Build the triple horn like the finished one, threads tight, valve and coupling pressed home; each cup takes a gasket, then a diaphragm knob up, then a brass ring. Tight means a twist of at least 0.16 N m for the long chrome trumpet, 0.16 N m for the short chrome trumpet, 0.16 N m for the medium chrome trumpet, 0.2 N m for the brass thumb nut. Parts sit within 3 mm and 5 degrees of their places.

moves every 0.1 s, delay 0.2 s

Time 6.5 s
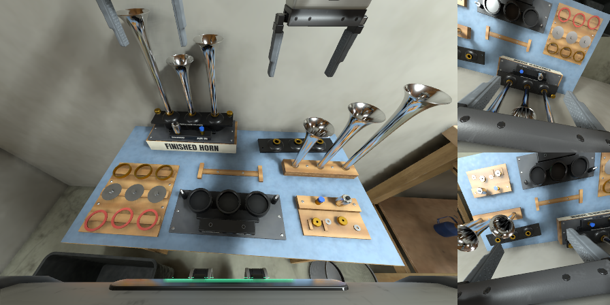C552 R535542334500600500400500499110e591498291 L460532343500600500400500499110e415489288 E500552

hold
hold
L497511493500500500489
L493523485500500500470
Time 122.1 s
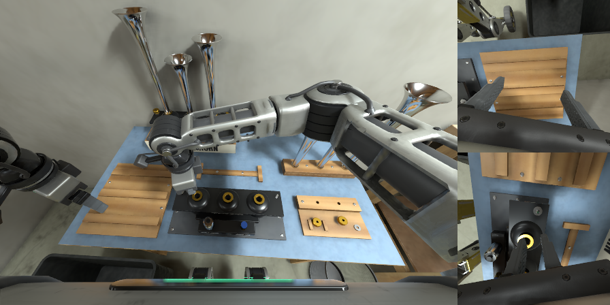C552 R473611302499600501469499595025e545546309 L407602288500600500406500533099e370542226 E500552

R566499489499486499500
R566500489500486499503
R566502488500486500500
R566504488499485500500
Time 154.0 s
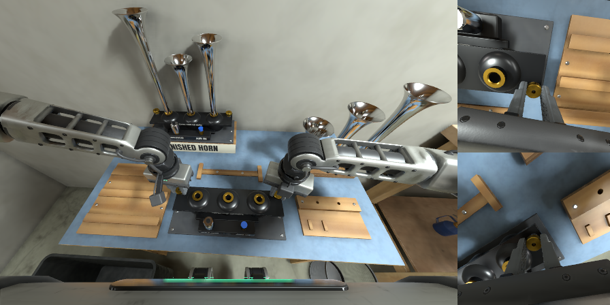C552 R536620301500600500588500453024e606560282 L459620304500600500404500526025e396532293 E500552

R500500500500547500500 L500500501501547500500
R500500500500523500500 L500500501501524500500
R500500500500506500500
hold
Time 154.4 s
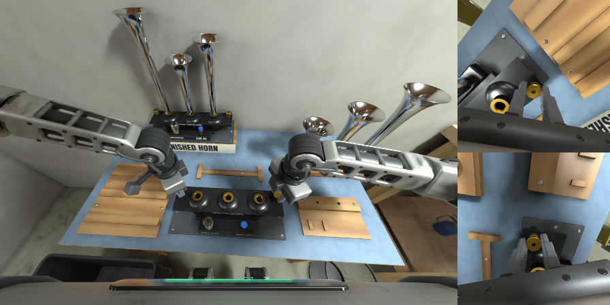C552 R537620301500600500528500404024e606564280 L459620304500600500451500587025e397529294 E500552

hold
R500500500500500500510 L501500501500500500510
hold
hold
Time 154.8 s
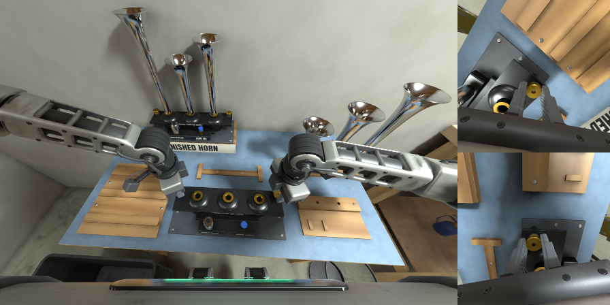C552 R537620301500600500522500403024e606565280 L459620304500600500457500590025e397529294 E500552

hold
R500500500500487500500 L499500499500487500500e500498500
R500500500500464500500 L499500499500464500500
R500500500500447500500 L500500500500447500500
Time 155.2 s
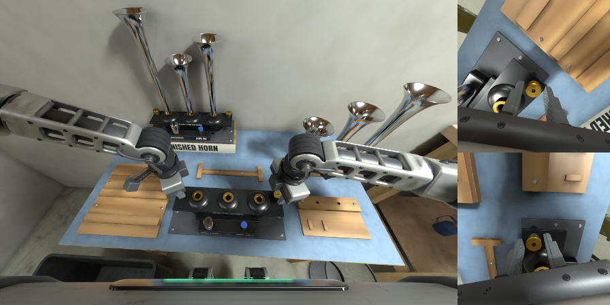C552 R537620301500600500524500403034e606565280 L459620304500600500455500589035e397529294 E500552

R499500500500441500500e500488508 L500501500500441500500
R500500500500440500500 L500500500500440500500
R500500500500441500500 L500500500500440500500e497506498
R500500500500441500500 L500500500500440500500
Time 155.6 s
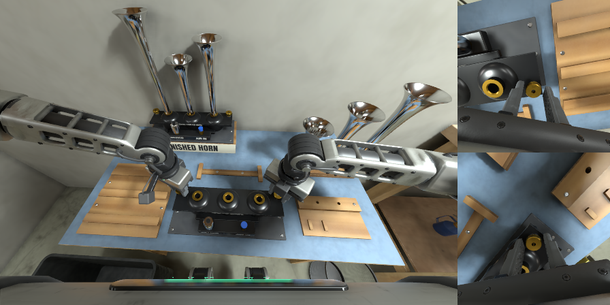C552 R536620301500600500584500446034e606561282 L459620304500600500406500535035e396532293 E500552

R500500500500440500500 L501500500500440500500
R500500500500440500500e499489505 L500500500500440500500
R500500500500440500500 L500500500500441500500
R500500500500440500500 L500500500500441500500
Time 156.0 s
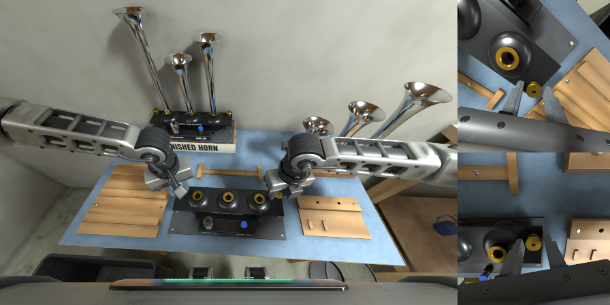C552 R536620301500600500596500529034e606557284 L459620304500600500413500450035e394535292 E500552

R500500500500441500500 L500501500500440500500
R500500500500441500500 L500500500500440500500e497507497
R500500500500440500500e498489506 L500500500500440500500
R500500500500440500500 L500500500500441500500
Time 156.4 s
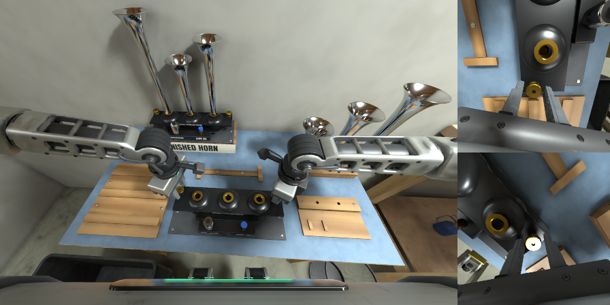C552 R537620301500600500540500592034e606553286 L459620304500600500482500402035e393539290 E500552

R500500500500440500500 L500500500500441500500
R500500500499441500500 L500500500500440500500
R500500500499441500500 L500500500500440500500e498506497
R500500500500440500500 L500500500500440500500
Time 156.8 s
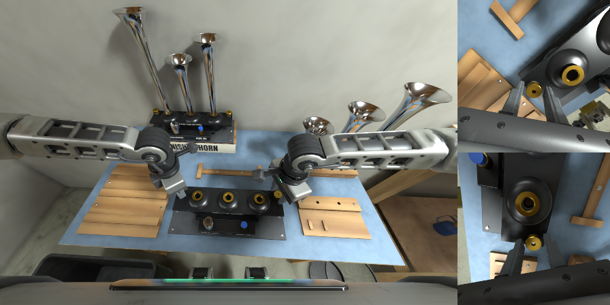C552 R536620301500600500455500589034e606549288 L459620304500600500563500423035e392542289 E500552

R500500500500440500500e496488506 L500500500500440500500
R500500500500440500500 L500500500500441500500
R500500500500441500500 L500500500500441500500
R500500500500441500500 L500500500500440500500e499507497
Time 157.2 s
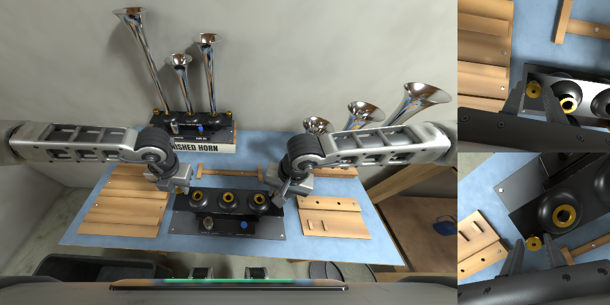C552 R536620301500600500403500524034e605545290 L459620304500600500600500499035e391546287 E500552

R500499500500440500500 L500500500500440500500
R500500500500440500500 L500500500500440500500
R500500500500440500500e495489505 L500500500500440500500
R500500501500453500500 L500500500500454500500
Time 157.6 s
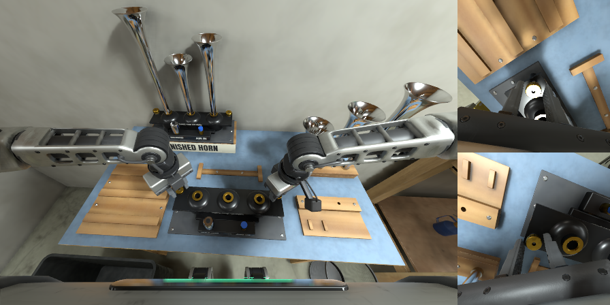C552 R536620301500600500419500441034e604541291 L459620304501600500565499576035e391549286 E500552

R500500500500477500500 L500500500500477500500
R500500500500494500478 L500500500500493500478
hold
hold
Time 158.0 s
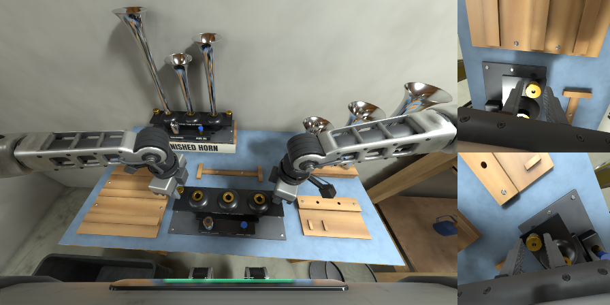C552 R536620301500600500460500408032e603538293 L459620304500600500518499598035e390552284 E500552

L500500500500501500500
R500500500500513500500 L500500500500514500500
R500500500500536500500 L500500500500536500500e501493503
R500500500500553500500 L500500500500553500500
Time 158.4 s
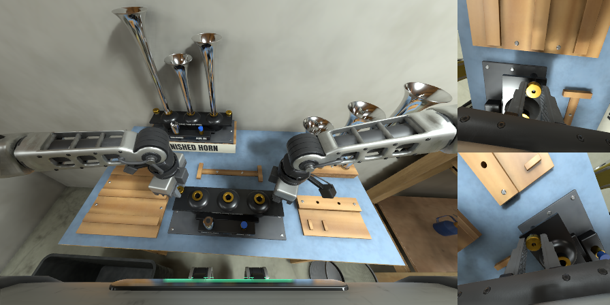C552 R536620301500600500459500409024e603538293 L459620304500600500519500598025e390552284 E500552

R500500501500559500500 L500500500500559500500
R500500501500560500500 L500500500500560500500e502490505
R500500501500560500500 L500500500500560500500
R500500501500560500500 L500500500500560500500
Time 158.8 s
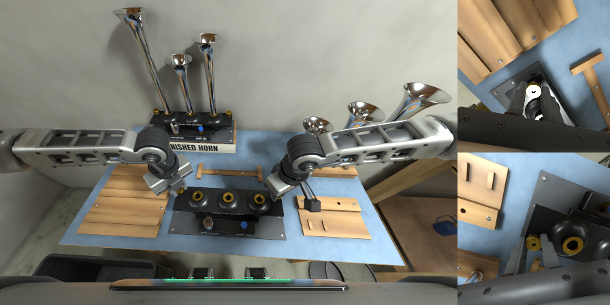C552 R536620301500600500408500461024e604541291 L459620304500600500581500558025e391550286 E500552

R500500501500560500500e501507497 L500500500500559500500e502491504
R500500501500560500500 L500500500501559500500
R500500501500559500500 L500500500501560500500
R500500501500559500500 L500500500500560500500
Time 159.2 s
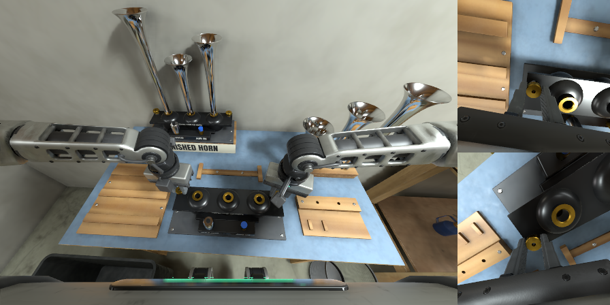C552 R536621301500600500411500546024e605546290 L459620304500600500597500476025e391546288 E500552

R500500501500560500500 L500500500500560500500e504490505
R500500500500560500500 L500500500500560500500
R500500500500560500500e500507497 L500501500500560500500
R500500500500560500500 L500501500501560500500
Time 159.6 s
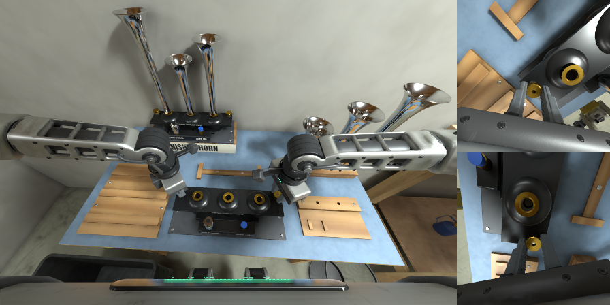C552 R536621301500600500477500597024e606550288 L459620304500600500544500410025e392543289 E500552

R500500500500560500500 L500501500501559500500
R500500500500560500500 L500501500501559500500e503490504
R500500500500559500500 L500501500501560500500
R500500500500559500500e500507497 L500501501500560500500
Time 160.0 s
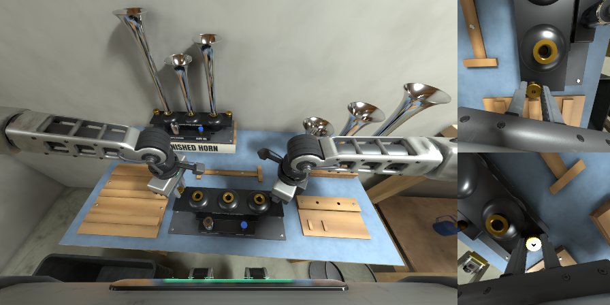C552 R536621301500600500560500580024e606553286 L459620304500600500460500408025e393539290 E500552

R500500500500560500500 L500501501500560500500
R500500500500560500500 L500501501501560500500
R500500500500560500500 L500501501501560500500
R500500500500560500500e500507496 L500501501500560500500e504490504
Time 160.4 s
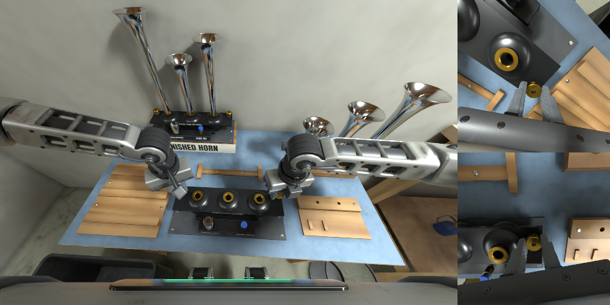C551 R536620301500600500600500506024e606557284 L459620304500600500404500472025e395535292 E500552

R500500500500560500500 L500501501500559500500
R500500500500559500500 L500501501500559500500
R500500500500559500500 L500501501500560500500e506490504
R500500500500547500500 L500501501500547500500
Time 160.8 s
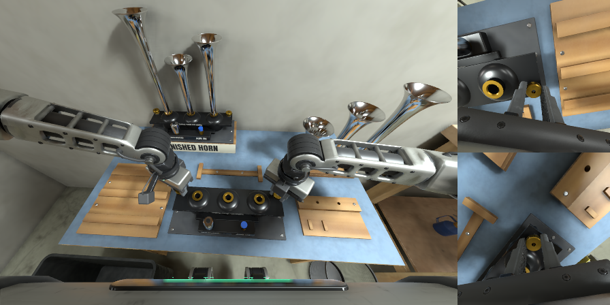C551 R536621301500600500569500427024e606561282 L459620304500600500416500555025e396531293 E500552

R500500500500524500500 L500501501500524500500
hold
hold
hold
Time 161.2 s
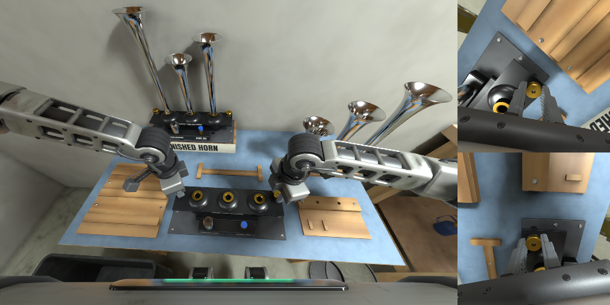C552 R536620301500600500522500402024e606564281 L459620304500600500457500590025e398528294 E500552

R500500500500500500510 L500501500500499500510
L500501500500499500509
hold
hold
R500500501500487500500 L501499500500487500500
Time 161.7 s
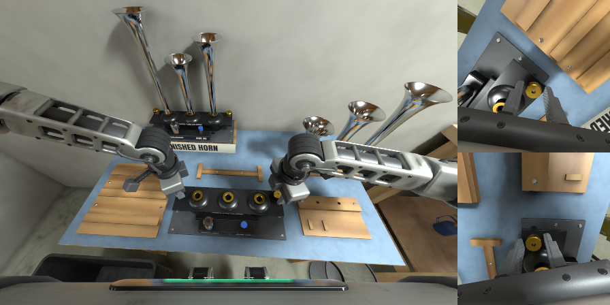C552 R536620301500600500522500402034e606564280 L459620304500600500457500590034e398528294 E500552

R500500501500464500500 L501499500500464500500
R500500500500447500500 L500500500500447500500
R500500499500441500500e501487506 L499501500500441500500
R500500500500440500500 L500500501500440500500
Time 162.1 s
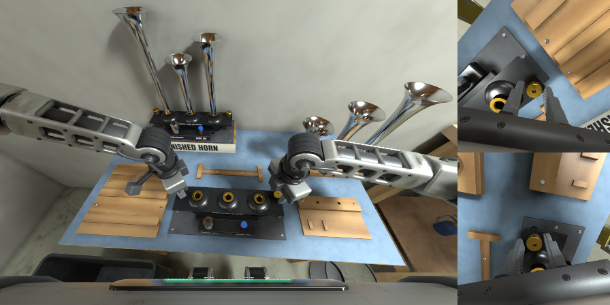C552 R536620301500600500544500410034e606563281 L459620304500600500437500577034e397529294 E500552

R500500501500440500500 L500500501500440500500
R500500500500441500500 L500500500500440500500e497508497
R499500499500441500500 L500500499500441500500
R500500499500440500500 L500500500500441500500
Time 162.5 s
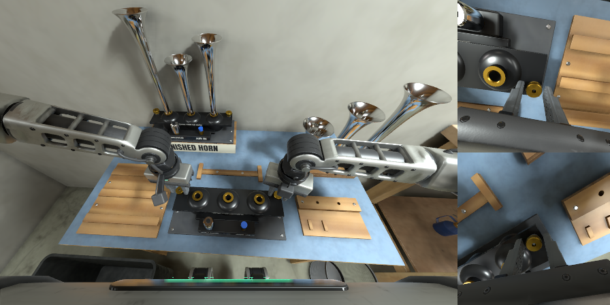C552 R536621301500600500597500475034e606559283 L459620304500600500400500502034e395534293 E500552

R500500500500440500500 L500501500500440500500e497508497
R500500501500440500500 L500500500500440500500
R500500500499440500500 L500499500500441500500
R500500500499441500500e499489506 L500500500500441500500
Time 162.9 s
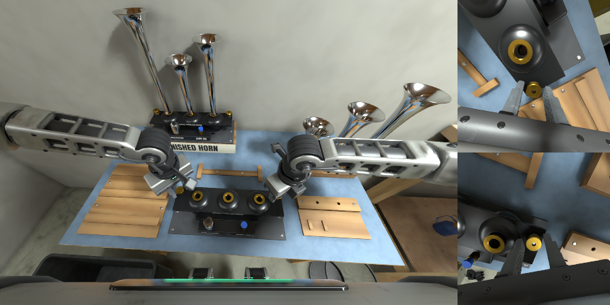C552 R536621301500600500581499558034e606555285 L459621304500600500434500425034e394538291 E500552

R500500500500441500500 L500500500500440500500e497506497
R500500500500440500500 L500500500500440500500
R500500500500440500500 L500500500500440500500
R500500500500440500500 L500501500500440500500
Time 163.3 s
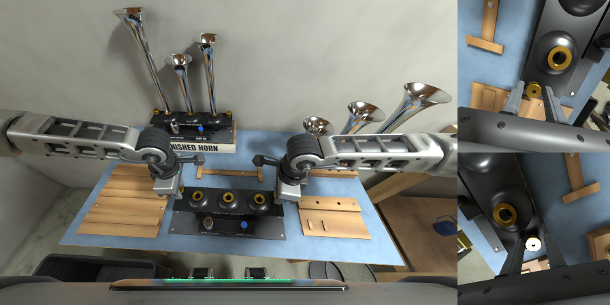C552 R536621301500600500509500600034e605551287 L459620304500600500514500401034e393541290 E500552

R500500500499440500500 L500500500500440500500e498507497
R500500500499441500500e499488505 L500500500500441500500
R500500500500441500500 L500500500500441500500
R500499500500440500500 L500500500500440500500
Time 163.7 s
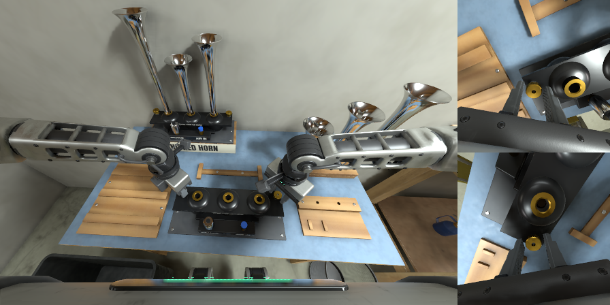C552 R536621301500600500429500570034e605548289 L459620304500600500585500448034e391544288 E500552

R500500500500440500500 L500500500500440500500
R500500500499440500500 L500500500500440500500e499507497
R500500500499441500500 L500500500500441500500
R500500500500441500500e497487505 L500500500500441500500
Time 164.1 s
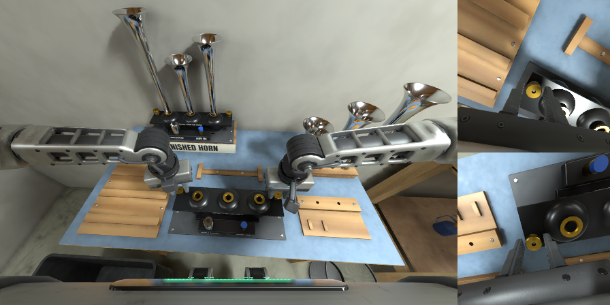C552 R536621301500600500400500491034e604543291 L459620304501600500595499531034e391548286 E500552

R500500500500440500500 L500500500499440500500
R500500500500453500500 L500500500499453500500
R500500500500477500500 L500500500500476500500
R500500500500494500478 L500500500500494500478
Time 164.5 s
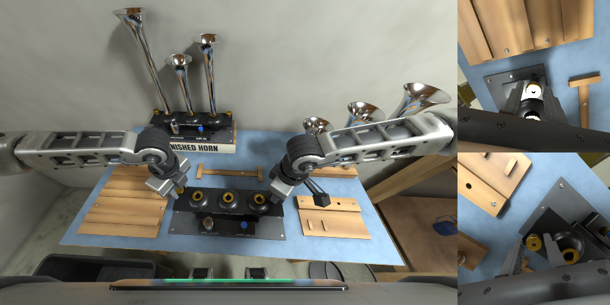C552 R536621301500600500442500418034e603539293 L459620304500600500538500593034e390552285 E500552

L500500500500500500500
R500500500500500500500
hold
R500500501500513500500 L500500500500513500500
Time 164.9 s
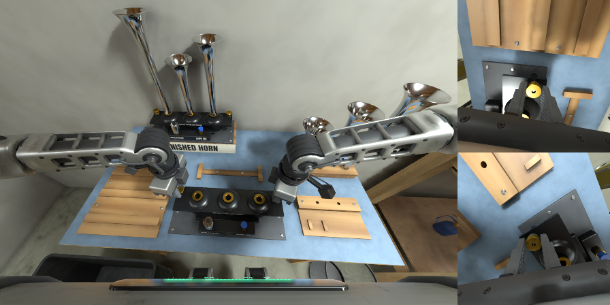C552 R536621301500600500461500408025e602538293 L459620304500600500517500598025e390553284 E500552

R500500501500536500500 L500501500500536500500e501492504
R500500501500553500500 L500501500500553500500
R500500500500559500500 L500501500500559500500
R500500500500560500500 L500501500500560500500
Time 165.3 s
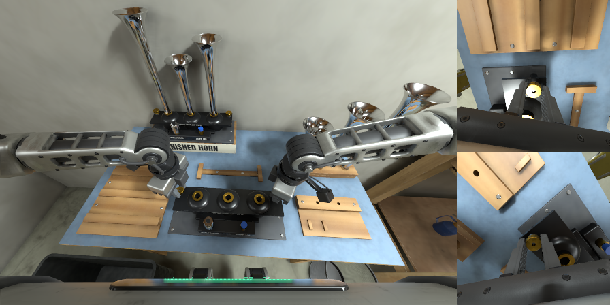C551 R536621301500600500441500420025e603539293 L459620304500600500540500592025e391552285 E500552

R500500500500560500500 L500501500501560500500e501491504
R500500501500560500500e502507497 L500501500501560500500
R500500501500560500500 L500501500500560500500
R500500501500560500500 L500501500500560500500
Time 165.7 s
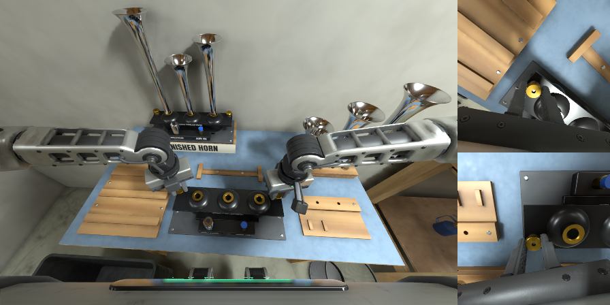C552 R536621301500600500400500493025e604544291 L459620304500600500596500529025e391548287 E500552

R500500500500559500500 L500501500500559500500e502491504
R500500500500559500500 L500501500500559500500
R500500501500560500500 L500501500500560500500
R500500501500560499500e501508497 L500501500500560500500
